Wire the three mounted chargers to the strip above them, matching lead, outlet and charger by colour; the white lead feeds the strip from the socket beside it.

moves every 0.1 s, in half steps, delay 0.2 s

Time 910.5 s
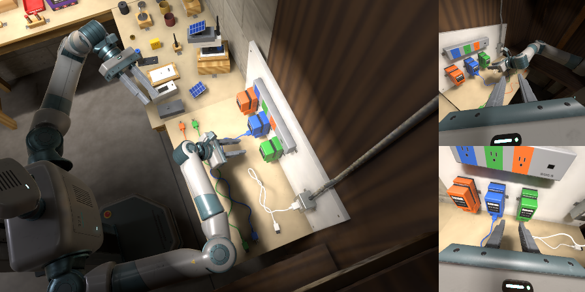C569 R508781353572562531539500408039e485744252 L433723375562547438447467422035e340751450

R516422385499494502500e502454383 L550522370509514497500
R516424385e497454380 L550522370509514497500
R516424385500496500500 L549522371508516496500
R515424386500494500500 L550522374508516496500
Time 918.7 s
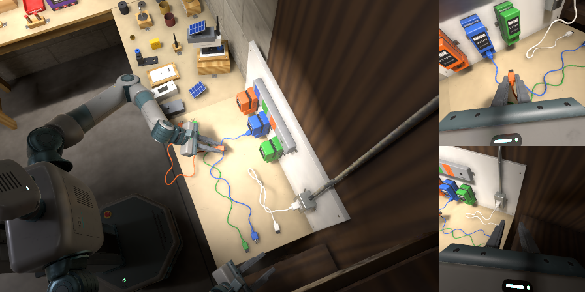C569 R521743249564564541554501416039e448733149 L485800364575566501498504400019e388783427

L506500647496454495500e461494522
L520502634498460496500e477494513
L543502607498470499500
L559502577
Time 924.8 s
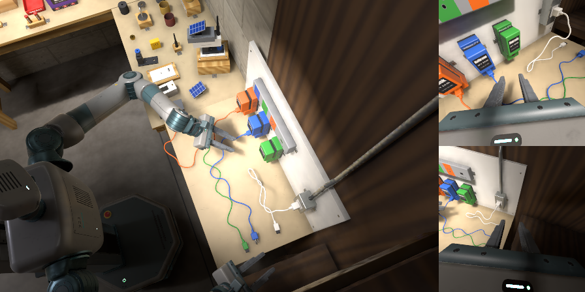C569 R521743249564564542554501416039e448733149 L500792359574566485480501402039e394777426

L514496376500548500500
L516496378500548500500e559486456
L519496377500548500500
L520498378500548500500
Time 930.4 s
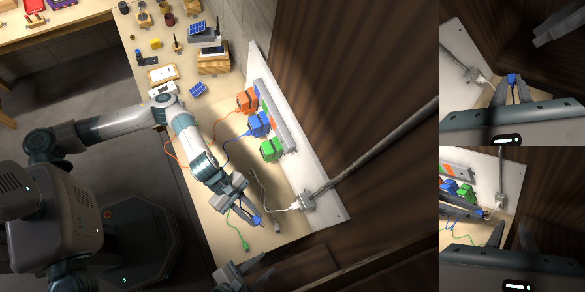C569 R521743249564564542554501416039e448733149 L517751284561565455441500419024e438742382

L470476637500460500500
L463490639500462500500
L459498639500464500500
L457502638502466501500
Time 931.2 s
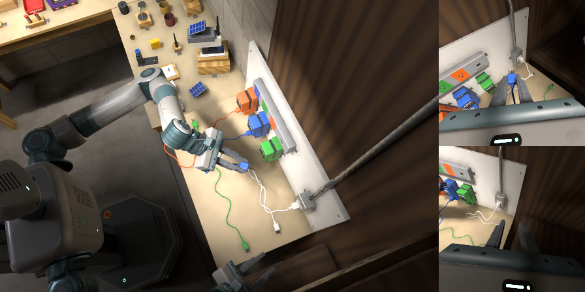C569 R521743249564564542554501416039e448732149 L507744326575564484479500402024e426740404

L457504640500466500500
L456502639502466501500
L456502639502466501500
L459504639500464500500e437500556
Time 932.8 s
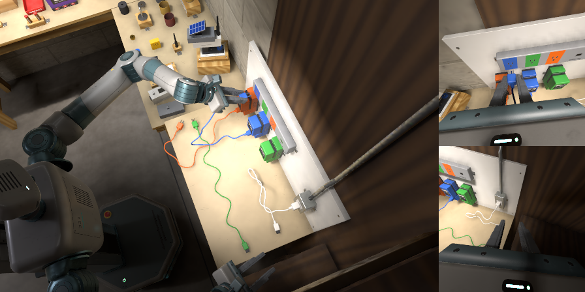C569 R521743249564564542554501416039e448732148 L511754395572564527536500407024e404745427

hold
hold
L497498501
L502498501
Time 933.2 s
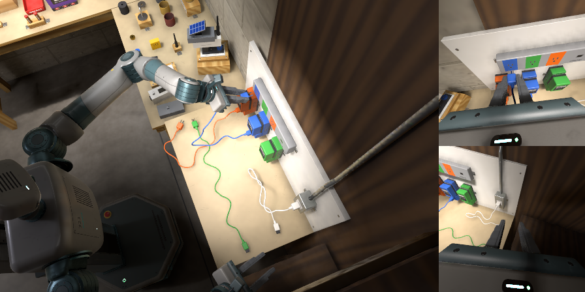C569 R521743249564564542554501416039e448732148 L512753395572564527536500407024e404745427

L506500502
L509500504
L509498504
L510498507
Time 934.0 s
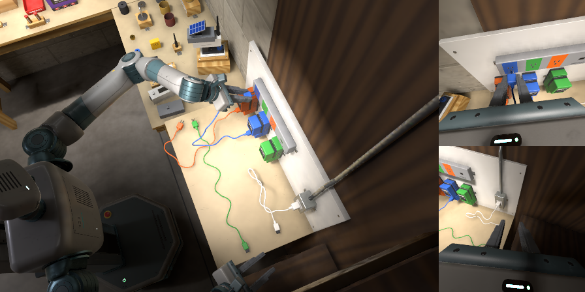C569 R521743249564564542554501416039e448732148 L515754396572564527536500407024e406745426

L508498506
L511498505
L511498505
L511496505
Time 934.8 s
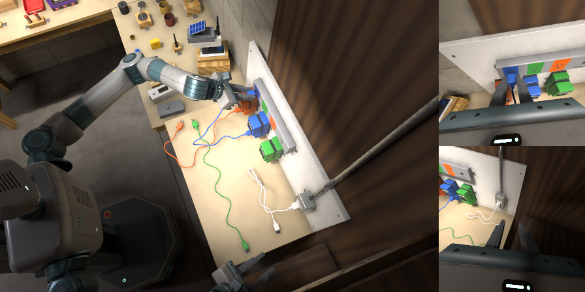C569 R521743249564564542554501416039e448732148 L518754398571565527536500407024e407745425

L519498508
L520498509
L522498510
L520498509
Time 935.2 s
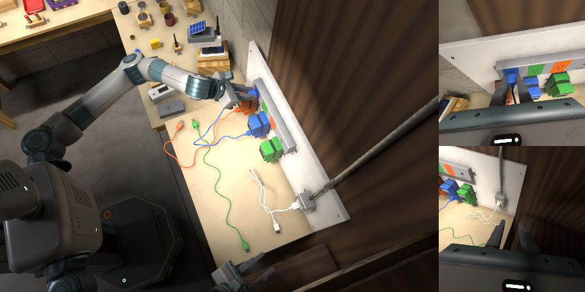C569 R521743249564564542554501416039e448732149 L519754398571565527536500407024e408745424

hold
hold
hold
L503498502501500498500
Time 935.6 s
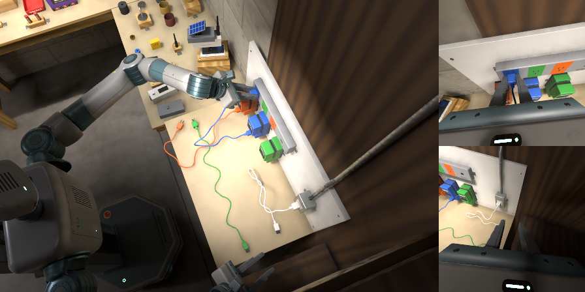C569 R521743249564564542554500416039e448732149 L520754399570566527536500407024e409744423

L492498497
L489498498
hold
hold
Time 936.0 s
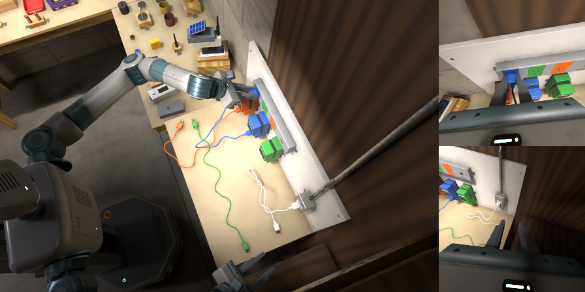C569 R522743249564565542554501416039e448732149 L520754399570565527536500407024e409744423

L492496497
hold
hold
L494496498499500502511
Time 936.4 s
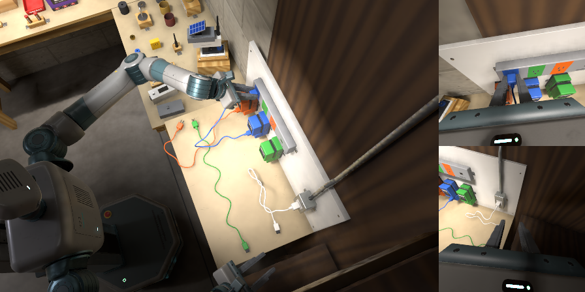C569 R522743249564564542554501416039e448732148 L520754399571565528536500407024e408744424

L497496498
L496496499
L496498499
L487494498
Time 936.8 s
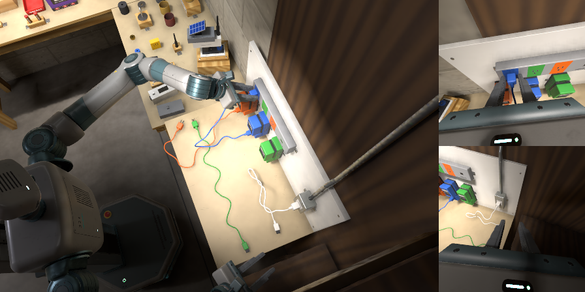C569 R521743249564564542554501416039e448732148 L520753398571565527536500407035e408744424

L477484494
L461470486500502500500
L452458475500504500500
L455458445500510500500
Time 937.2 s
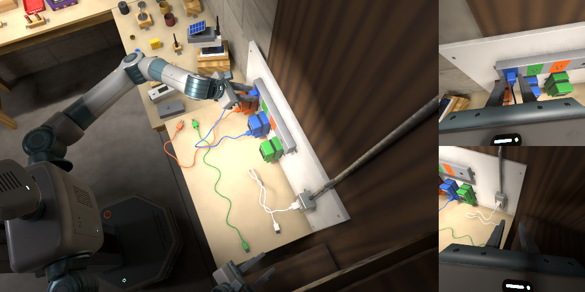C569 R521743249564564542554501416039e448732148 L518752397570566527536500407035e408744424

L467462414500518500500
L487476384500528500500
L503486369498534499500e537488467
L511494360498536499500e541498461
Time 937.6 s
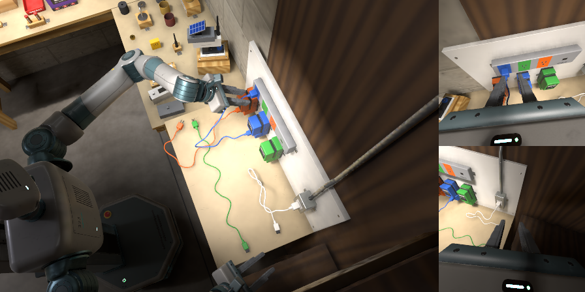C569 R521743249564564542554501416039e448732148 L511746387572565523530500404035e407741425

L514496359498538499500e545498456
L512496358500538500500
L512496358500538500500
L512496358500538500500
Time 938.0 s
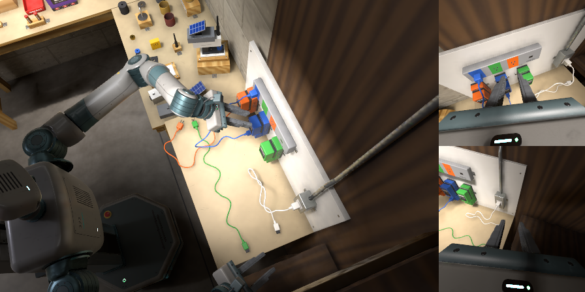C569 R521743249564564542554501416039e448733149 L514744364576565507509500400035e414740419

L512496358498538499500
L512496358498538499500
L509496359498538499500
L509496359498538499500
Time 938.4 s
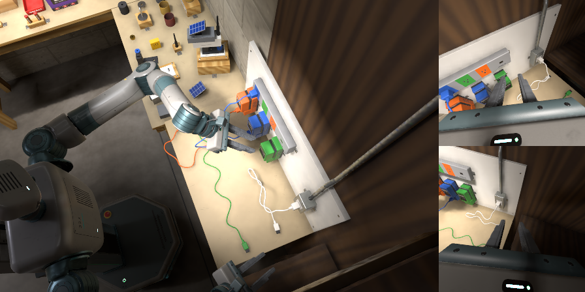C569 R521743249564564542554501416039e448732148 L516744339575565490487500401035e422739410

L509496359498538499500
L508500358498538499500
L507506359498540499500
L498522365498542499500
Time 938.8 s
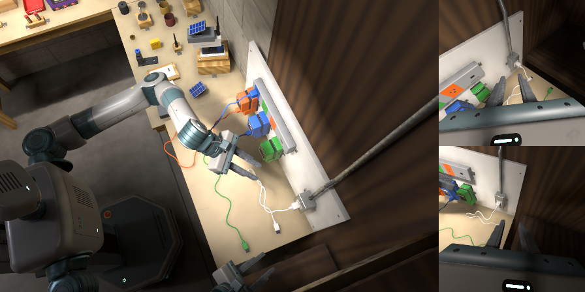C569 R521743249564564542554501416039e448732149 L518744315571565474466500406035e430740398

L490542377499546497500
L477568395499546497500
L469590418498546499500
L460608441498544499500
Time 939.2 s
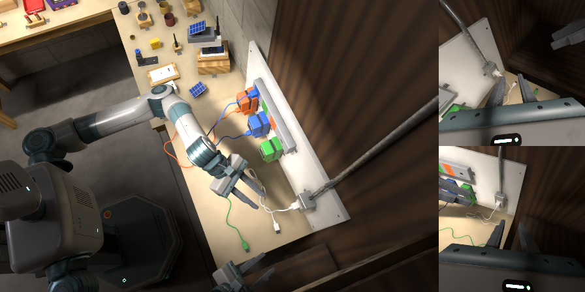C569 R521743249564564542554501416039e448732149 L519749292563565457443500418035e435742387

L452618460498542499500
L450624473498540499500
L450624481498538499500
L453626480500534500500
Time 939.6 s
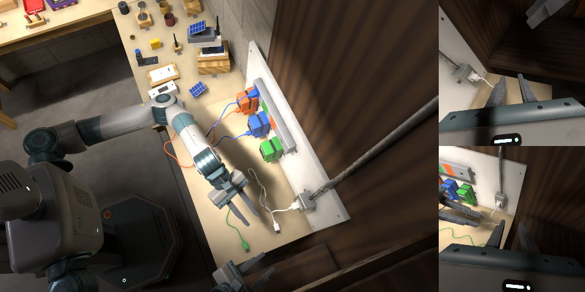C569 R521743249564564542554501416039e448732149 L512767282550565442424500435035e435755385

L459626479500530500500
L470620477500524500500
L481612478500518500500
L491592477
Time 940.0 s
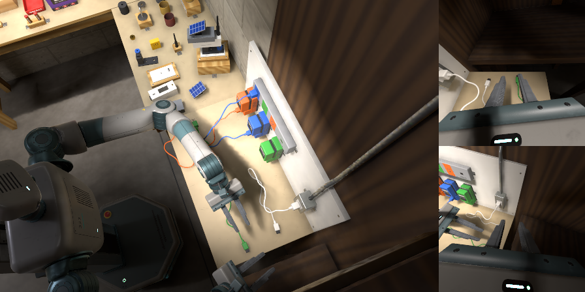C569 R521743249564564542554501416039e448732149 L505789278538564434413500451035e430770387

L498574482
L499550487
L501530491
L498514496
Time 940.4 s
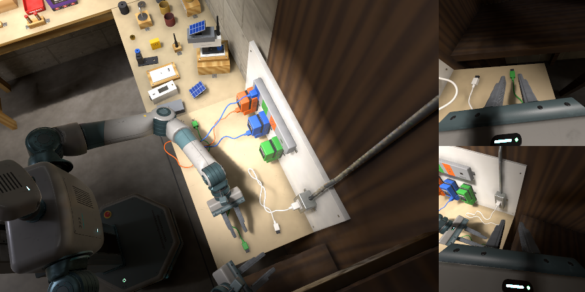C569 R521743249564564542554501416039e448732149 L504805275534564431410500456035e428780385

hold
L497500501
hold
hold
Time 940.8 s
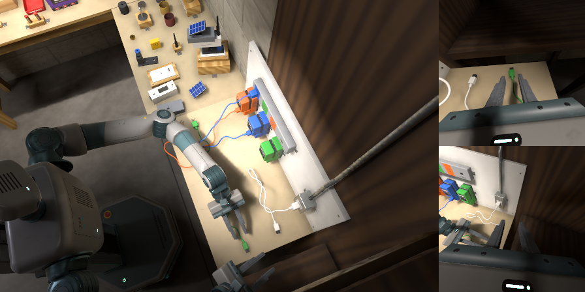C569 R521743249564564542554501416039e448732149 L504808274534564431410500456035e427782383

hold
L502504494500502500500
L506512485500504500500
L512524472500506500500
L516534465500506500500
L516534465
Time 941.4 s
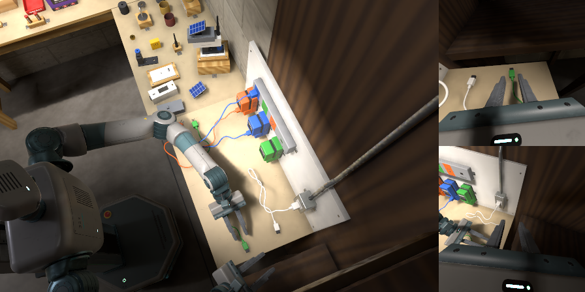C569 R521743249564564542554501416039e448732149 L505810272533564431410500457035e427783382

L513532470
L507522478
L503514488
L502504494
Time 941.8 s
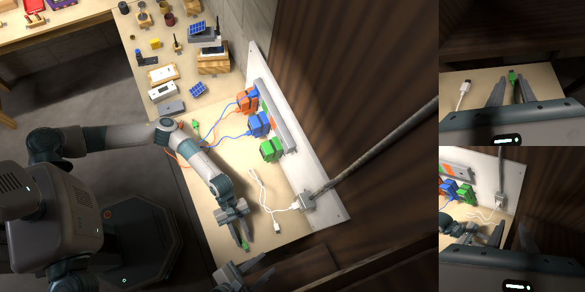C569 R521743249564564542554501416039e448732149 L508816266531565430409500460035e429784375

L499500497
hold
hold
hold
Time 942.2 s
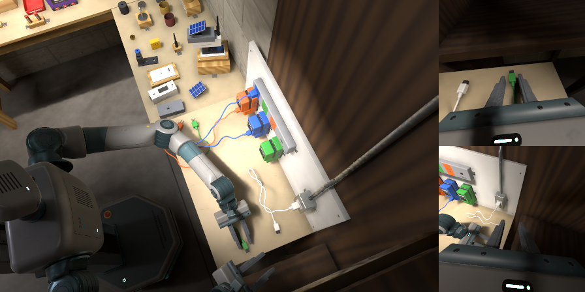C569 R521743249564564542554501416039e448732149 L509817265531565430409500459035e429785373

L496498502498500499465
hold
hold
L497498501
hold
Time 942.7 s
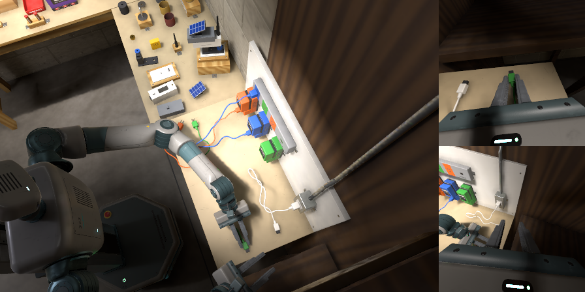C569 R521743249564564542554501416039e448732149 L509817265531564430409500459019e429786373

hold
L498488503502494501500
L495476507503488502500
L494460513507480505500
L492448516508474506500
L490438522510468507500
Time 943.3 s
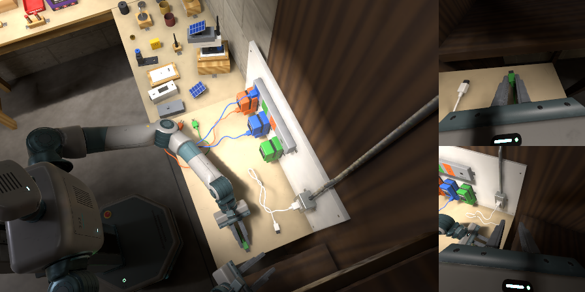C569 R521743249564564542554501416039e448732149 L509815266534565432410500456019e430784375

L491430528510462507500
L490434539510458507500
L492442550509456504500
L495460567506454502500
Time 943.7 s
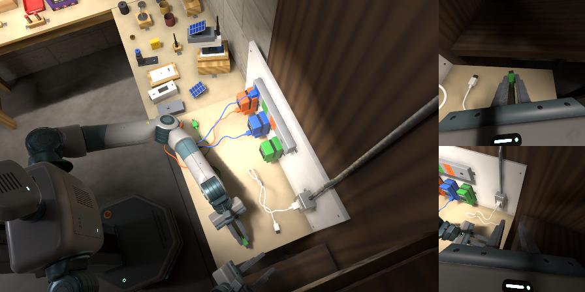C569 R521743249564564542554501416039e448732149 L508807269542569441419499442019e431779376

L498474581501452498500
L500488592501452496500
L499496597499452494500
L500498599499452494500
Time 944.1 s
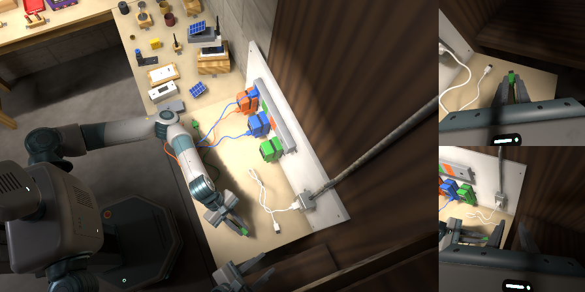C569 R521743249564564542554501416039e448732149 L507799279554572457437501422019e432775380

L499500601499452494500
L499500601499454494500
L498500603499454494500
L498500603499454494500
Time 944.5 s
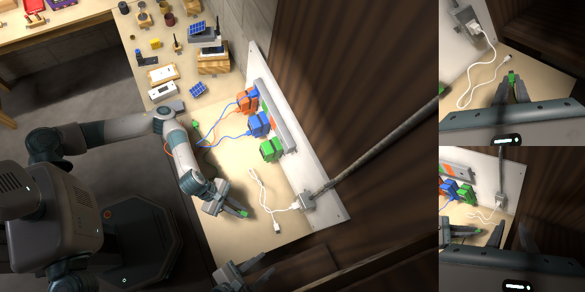C569 R521743249564564542554501416039e448732149 L507798295566570473461501408019e428779386

L498500603501452496500
L496500601501452496500e486508517
L496498601499452494500e491490523
L495498603500452493500e496466534
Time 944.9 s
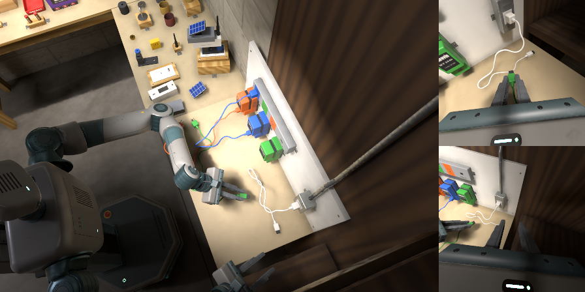C569 R521743249564564542554501416039e448732149 L507799312573568491487501401019e424782390

L498500603500452493500e503446538
L507500604501454496500e507434536
L521502601499458497500e509428533
L542500584499470497500e511432522
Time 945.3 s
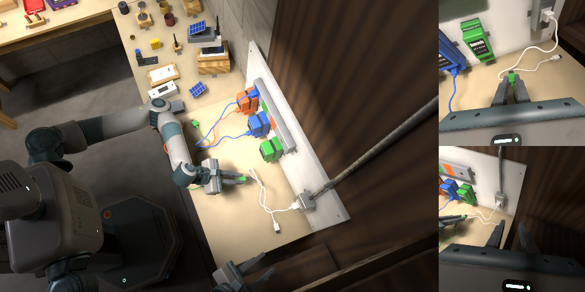C569 R521743249564564542554501416039e448732149 L507799332575564515519501402019e423775397

L558502564498482499500e510452510
L562500540e510470500
L554500527
L536500515
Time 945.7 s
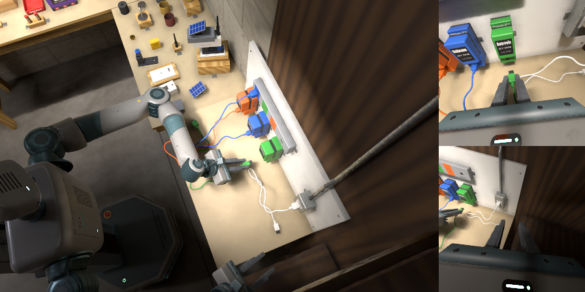C569 R521743249564564542554501416039e448732149 L513800344572563527535500406019e424767400

L520500509
hold
hold
hold
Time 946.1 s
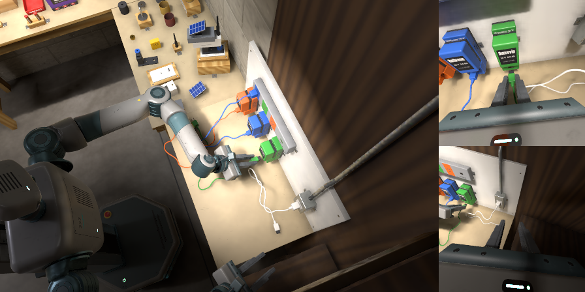C569 R521743249564564542554501416039e448732149 L521800348572564527536500407019e425765400

L499498502
L502498504501500498500
L505498506
L507498507
L508498506
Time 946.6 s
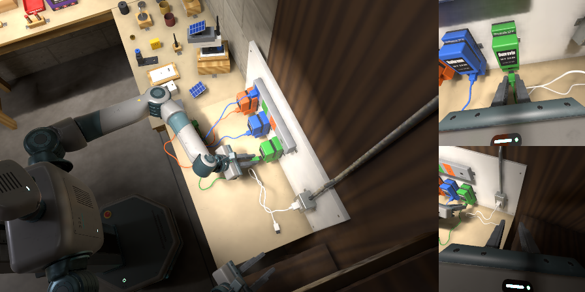C569 R521743249564564542554501416039e448732149 L522800348572563527535500407019e425765399

L508498506
L509498504
L508496506
L510496507
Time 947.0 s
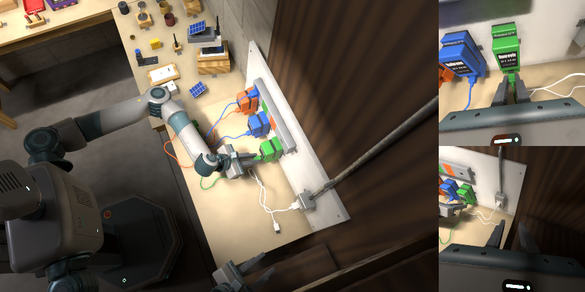C569 R521743249564564542554501416039e448732149 L524801349572563528535500407019e425765399

L510496507
L510496507
L513496506
L514496507
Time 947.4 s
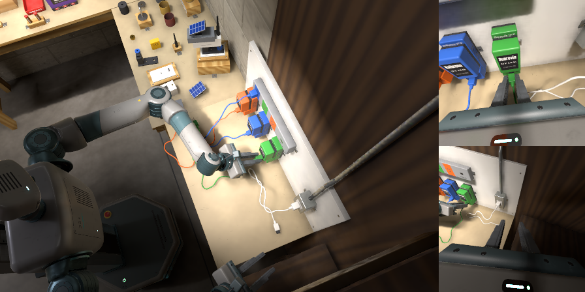C569 R521743249564564542554501416039e448732149 L526801350572564527536500407019e426765399

L514496507
L516496508
L518496510
L520496509
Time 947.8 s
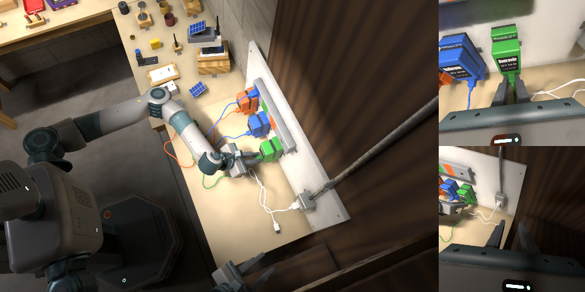C569 R521743249564564542554501416039e448732149 L527801350571564528536500407019e426764398

L516496508
hold
hold
hold
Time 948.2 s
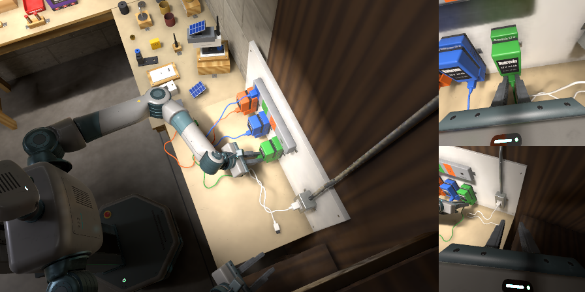C569 R521743249564564542554501416039e448732149 L528801351571565527536500407019e426764398

L502496504
L494496501
L491496499
hold
hold
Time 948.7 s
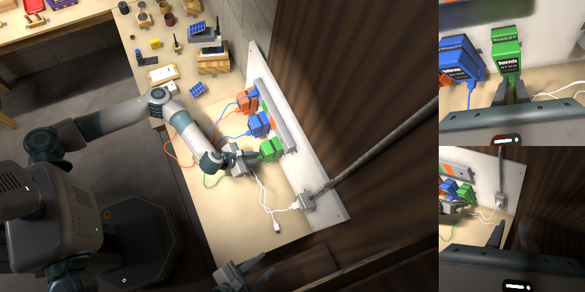C569 R522743249564565542554501416039e448732149 L528801351572564527536500407019e426764398

L494496498500500500500
hold
hold
L496496499500500500520
